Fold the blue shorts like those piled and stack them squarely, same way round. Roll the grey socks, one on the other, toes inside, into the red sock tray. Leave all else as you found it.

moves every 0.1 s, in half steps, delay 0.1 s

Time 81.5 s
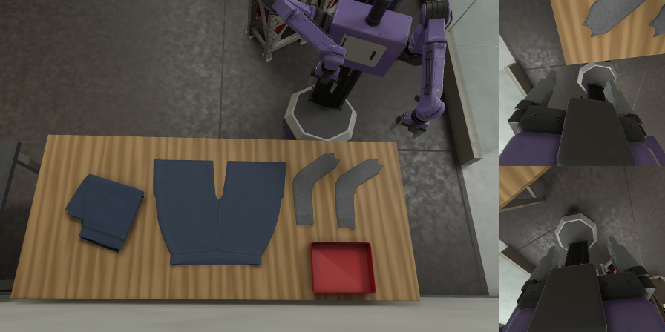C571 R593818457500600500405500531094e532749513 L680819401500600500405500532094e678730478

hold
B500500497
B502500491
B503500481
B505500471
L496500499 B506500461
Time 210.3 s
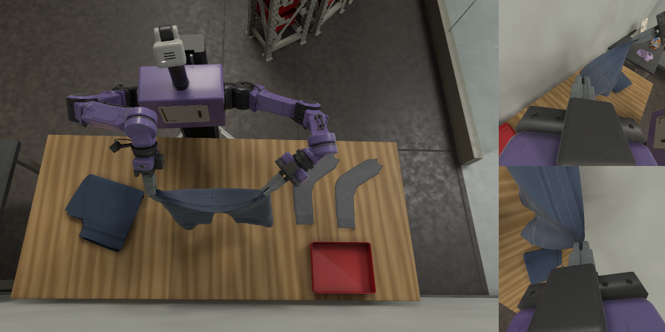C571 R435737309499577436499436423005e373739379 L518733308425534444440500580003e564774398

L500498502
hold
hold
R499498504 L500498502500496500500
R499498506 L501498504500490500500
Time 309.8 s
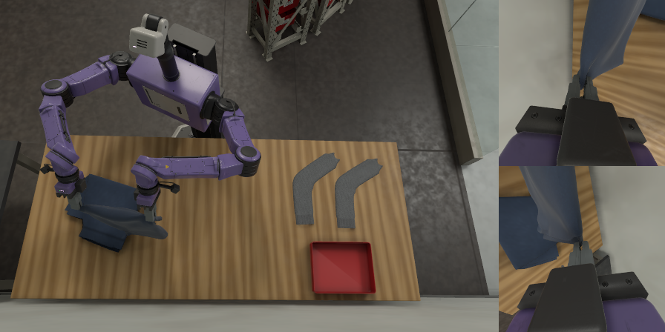C571 R353790308491581443488442420004e327774413 L420791298491581443512558581012e503768345

R437498478487504503500 L436498466487506503500
R436498476487504503500 L436498466485506502500
R435498478487506503500 L437498464485506502500
R438500476487506503500 L437498464487504503500
R438500476487506503500e489518503 L437500464487504503500e447512491
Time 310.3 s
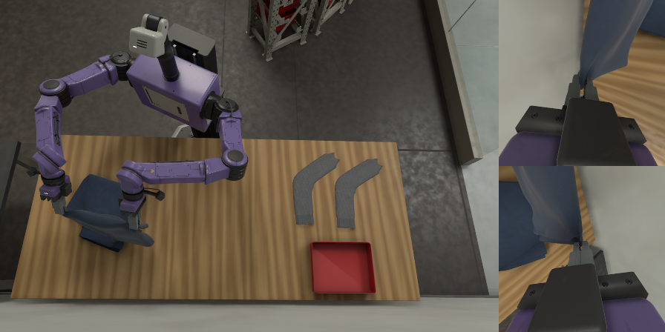C571 R340790303488576436486435425004e325776415 L406790291488576436514565575012e492769343

R438500474487506503500e491520502 L439500464487504503500
R440500475487504503500 L439500462487506503500
R442502475487504503500 L441500463486506505500
R444500476487504503500 L441500463486506505500
R444500476487506503500 L443500465487504503500
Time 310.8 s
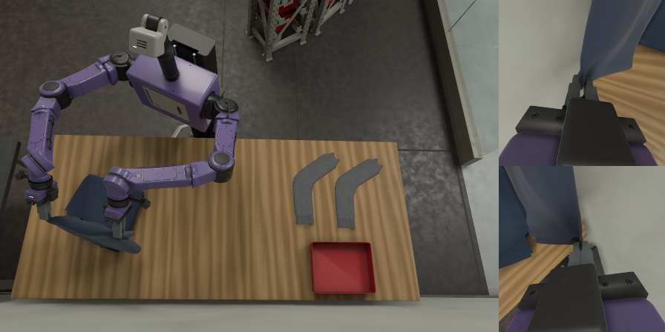C571 R328791298484570431485429431004e323779415 L393791283484570431515571569012e481771342

R444502476489506503500 L445500466487504503500
R447502474489506503500 L447500466487504503500e450514502
R449502475489504503500 L449502465487504503500e450516502
R452502476489504503500 L451502465489504503500e451516504
R454502478489504503500 L453500466489504503500e451512506
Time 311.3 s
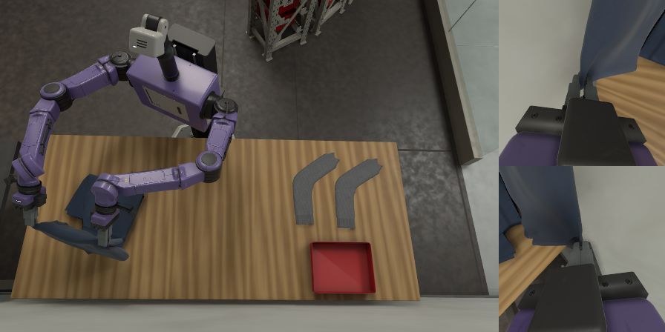C571 R317792293480564426485424437004e324781413 L382792276481564426516577562012e470774342

R456502479489504501500 L454502468489504501500e452512509
R456502479489504501500 L456500470489504501500e452510511
R460502480491504502500 L458502471489504501500e454512511
R462502480491504502500 L462502472491502502500
R466500481491504502500 L466502473491502502500
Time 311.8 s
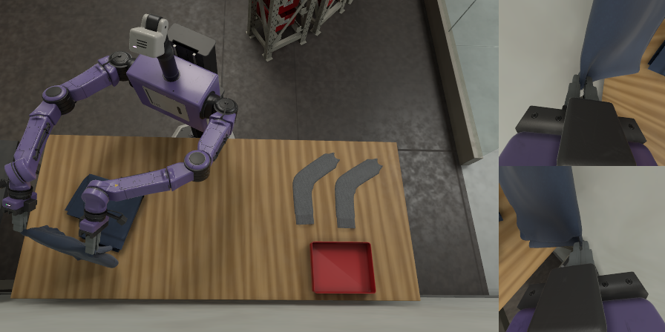C571 R308792288478559423484419443004e326783411 L372792270478559423516581557009e460776345

R467502484491504502500 L467500475491502502495
R471502484493502502500 L468500478491502502495
R473502485493502502500 L472500481493502502500
L481500485
R491498496
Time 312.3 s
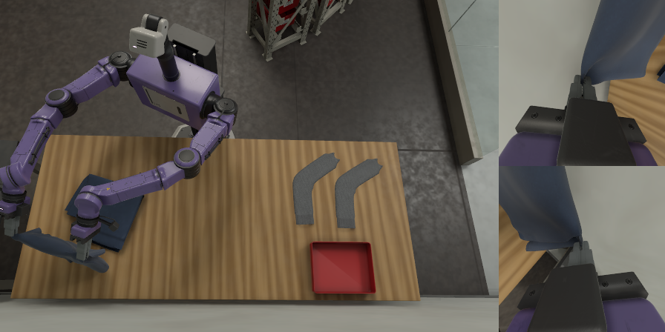C571 R301793285476555420484417447004e329784408 L366793265476555420516583553007e451778348

hold
hold
hold
hold
hold
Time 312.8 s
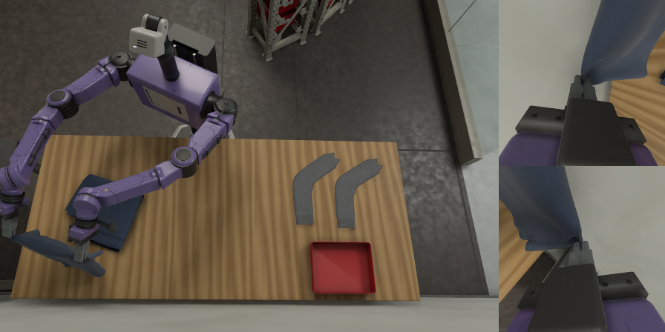C571 R301793284475555420484416448004e329784408 L365793264476555420516584552006e451778348

hold
hold
hold
R502496500 L501496502
hold
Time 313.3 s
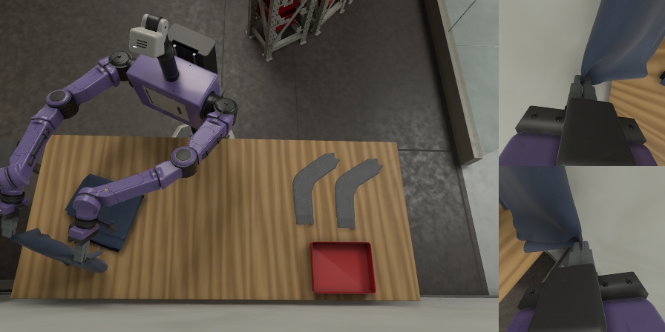C571 R301793284475555420484416448004e329784408 L365793264476555420516584552006e451778348

hold
hold
hold
L502498500
hold
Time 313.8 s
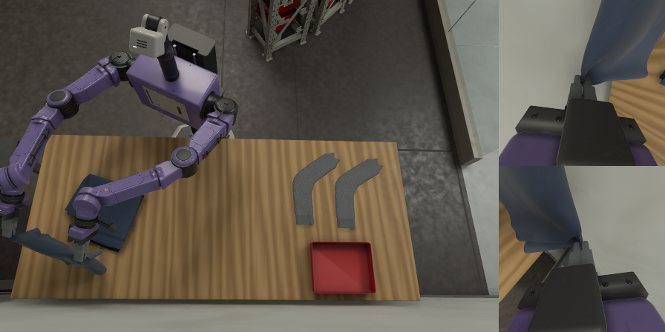C571 R301793284475555420484416448004e329784408 L365793264476555420516584552007e451778348

hold
hold
L501498502
hold
hold
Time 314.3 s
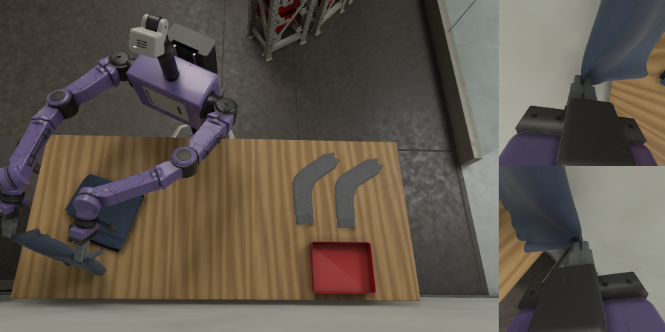C571 R301793284475555420484416448004e329784408 L365793264476555420516584552006e451778348

hold
hold
hold
hold
hold
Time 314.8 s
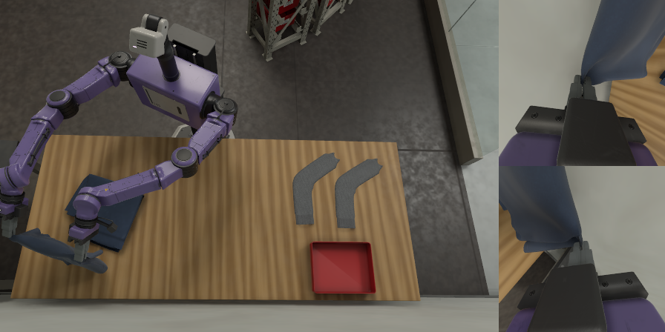C571 R301793284475555420484416448004e329784408 L365793264476555420516584552007e451778348

hold
hold
hold
hold
hold
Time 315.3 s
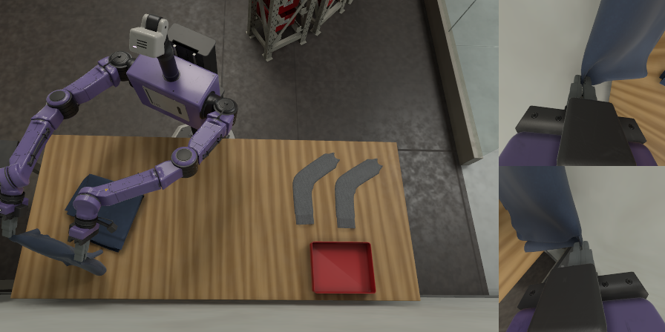C571 R301793284475555420484416448004e329784408 L365793264476555420516584552006e451778348

hold
hold
hold
hold
hold
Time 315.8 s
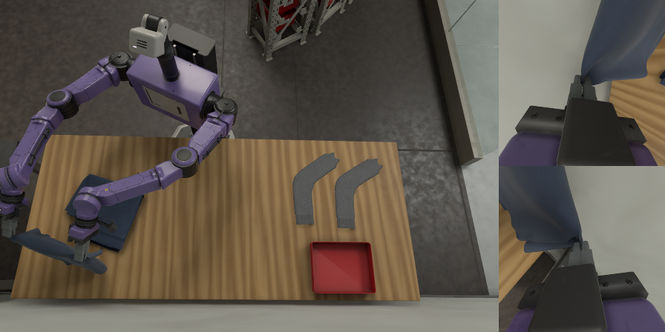C571 R301793284475555420484416448004e329784408 L365793264476555420516584552007e451778348

hold
R501506504 L501506504
R502514507 L502514507
R503522511 L503522511
R503526511e477518519 L505526514
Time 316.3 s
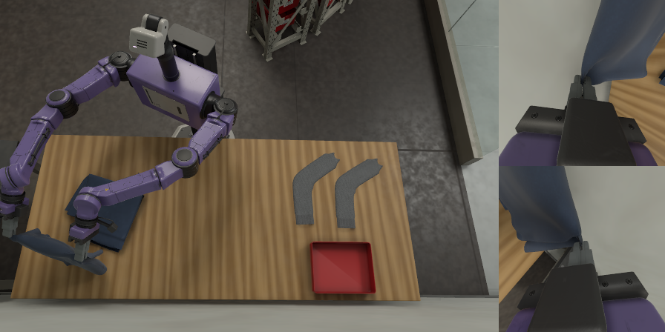C571 R301794285475555420484416448004e327784410 L365794265476555420516584552006e453778347

R504528516e473520518 L505530514
R506530516 L506530516
R506532518 L506530518e524512487
R507532520 L507530520
R507532522 L507532522
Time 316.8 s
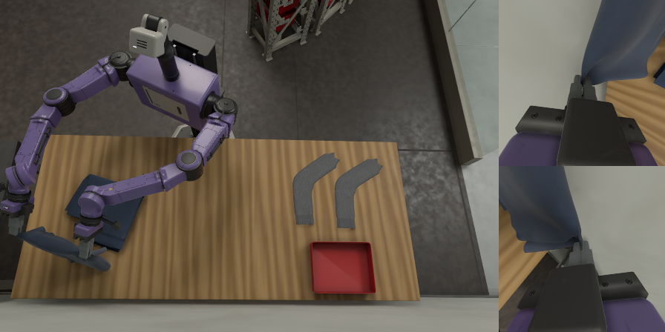C571 R302800288475554420484416448004e322788414 L366800268476555420516584552006e457780345

R506532524 L509534523
R508532527 L508534527
R509534529 L509534529
R511534532 L511532532
R512532536 L510532535
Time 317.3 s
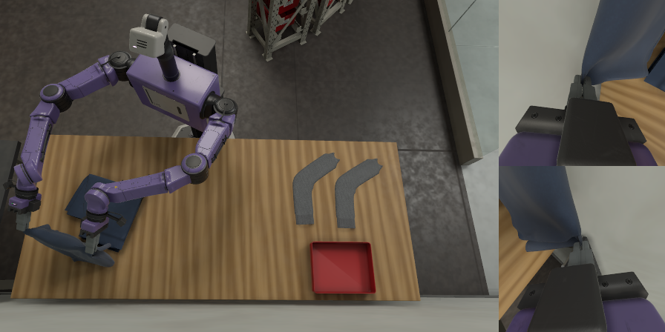C571 R303807293475554420484416448004e316790420 L368807273475554420516584552006e462781343

R513532538 L512532536e527512490
R513532540 L513532540
R513532540e476516539 L513532540
R513532540e477520535 L514532543
R514532543 L514534543
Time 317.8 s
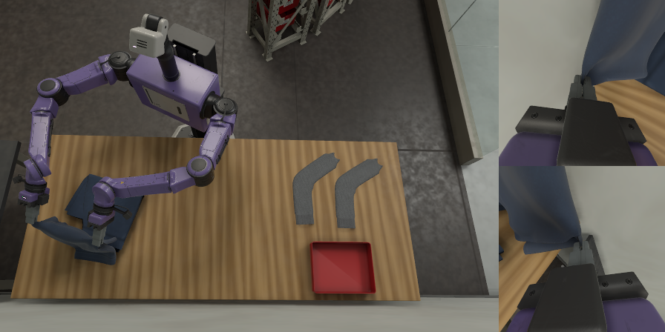C571 R306814300475554420484416448004e311793428 L370814281475554420516584552006e467783341

R514530545500500498500 L514532545e520502495
R515532547 L515534547
R513532547502500499500 L515532547502500499500
R513530547 L513530547
R515532547 L515532547
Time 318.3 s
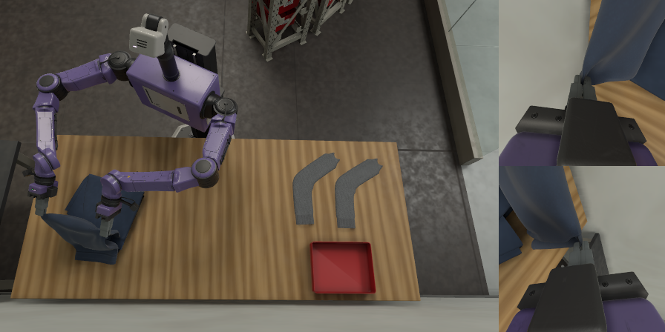C571 R309821309475555420484416447004e307796436 L373821290475555420516584552006e470783340

R515534547 L515534547
R515534547 L516534545e509510496
R514536545502500499500 L514534545502500499500e509512496
R514536545 L514536545
R514538545 L514536545
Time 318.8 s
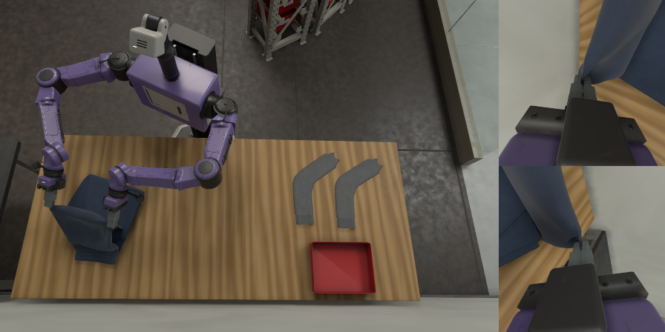C571 R312828319475556421483417447004e304798444 L376828299475556421516583553006e473784339

R514538545 L514538545
R514538543 L514538543
R512536542502500500500 L514538543502500499500
R512536542 L512536542e503516497
R512536542 L512536542
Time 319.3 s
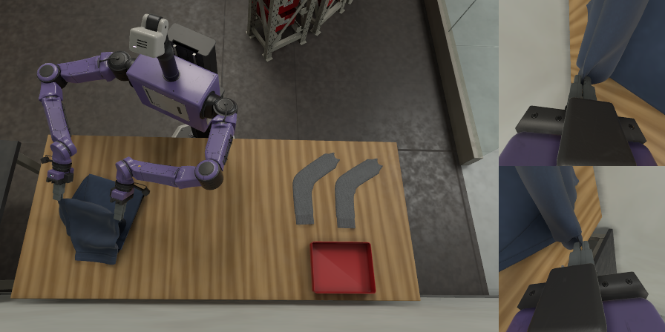C571 R314835328476557421483418446004e303800452 L379835308476556421517583554006e473786339

R512538542 L512536542
R515536541 L513536540
R513536540 L513536540
R513536538 L513536538
R511534538 L513536538
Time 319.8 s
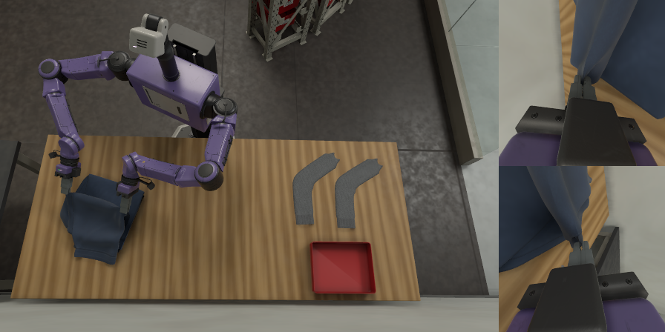C571 R317843336475557422483418446004e302802458 L381843316476557421517582554006e472788338

R512532536 L511534538
R514532536500500498500 L511532538e494518499
R512530536 L512530536
R512528536 L512528536
R512526536 L512526534
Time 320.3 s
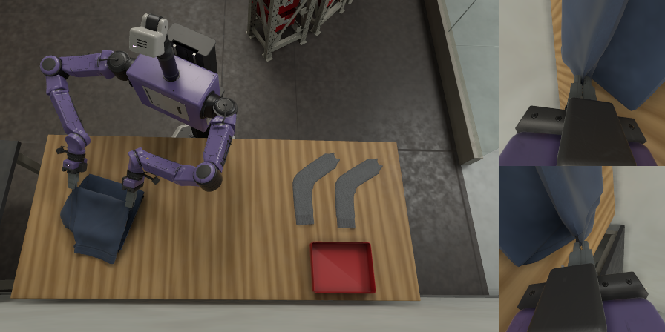C571 R319850343476557422483418445004e302803464 L383850324476557421517582554006e471791338

R510522535 L510522535
R510520533 L510520535
R510518533 L510518533
R511516532 L512518534
R511514532 L511516532e494512500
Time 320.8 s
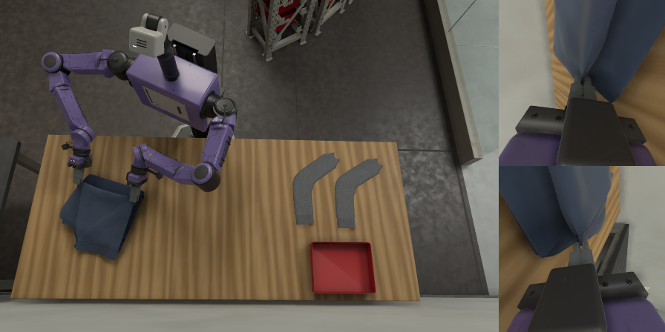C571 R321854350476557422483418445004e302804469 L385854331476557421517582554006e469793339

R509514529 L509514531502500500500
R509512529 L507512529
R508510525 L506508524
R506508518 L506506518
hold
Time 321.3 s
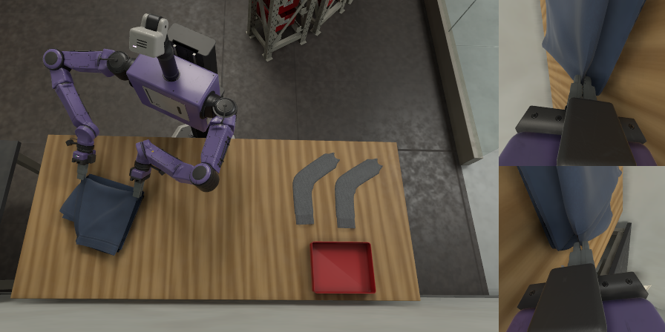C571 R323857356476557422483418446004e302804473 L387857336476557422517582555006e467794339

hold
R500500502
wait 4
L500502500
hold
hold
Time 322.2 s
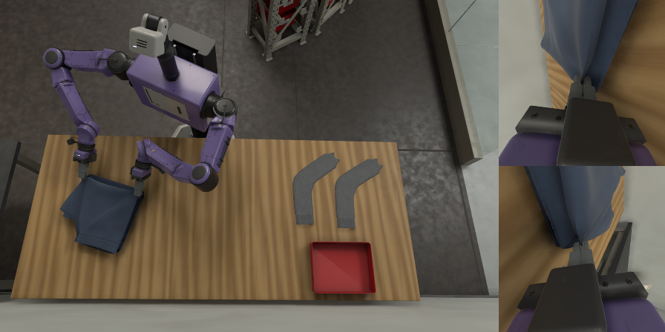C571 R323857357476557422483418445004e302804473 L387857337476557422517582555006e467794339

hold
R500500500502500500510 L500500500500500500504
R500498498502500500505 L499498498
R499494496 L499494496500500500503
R500490494500500500505 L498492493
R498490493500500500511 L498490493500500500506
